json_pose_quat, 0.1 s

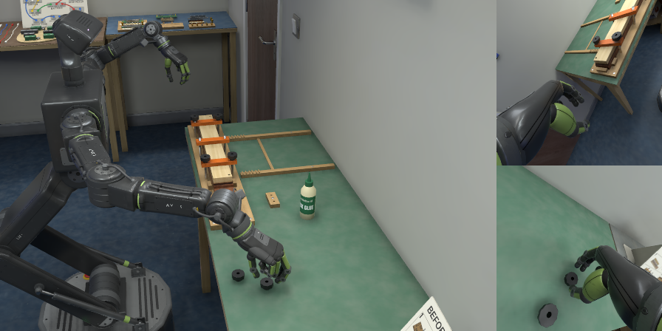R 483 -693 43, -1 -1 -100, 92 -39 0, 38, tips 15 22 124, 24 74 125, 7 74 125, -10 40 65, -22 39 59. L 369 436 152, 0 1 -100, -82 58 0, 37, tips 15 -21 124, 23 -73 125, 6 -73 125, -10 -40 66, -22 -39 60. Base. Camera 235 -1685 916, 17 86 -48, 98 -20 0
{"right": {"position": [0.483, -0.693, 0.043], "rotation": [0.001, 0.833, 0.553, -0.004], "gripper": 0.038, "thumb": [0.015, 0.022, 0.124], "index": [0.024, 0.074, 0.125], "middle": [0.007, 0.074, 0.125], "ring": [-0.010, 0.040, 0.065], "little": [-0.022, 0.039, 0.059]}, "left": {"position": [0.369, 0.436, 0.152], "rotation": [0.001, -0.460, 0.888, 0.003], "gripper": 0.037, "thumb": [0.015, -0.021, 0.124], "index": [0.023, -0.073, 0.125], "middle": [0.006, -0.073, 0.125], "ring": [-0.010, -0.040, 0.066], "little": [-0.022, -0.039, 0.060]}, "base": [0.000, 0.000, 0.000]}

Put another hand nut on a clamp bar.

{"right": {"position": [0.483, -0.692, 0.027], "rotation": [0.001, 0.835, 0.550, 0.000], "gripper": 0.041, "thumb": [0.015, 0.020, 0.124], "ring": [-0.010, 0.041, 0.066], "little": [-0.021, 0.039, 0.060]}, "left": {"little": [-0.021, -0.039, 0.060]}}
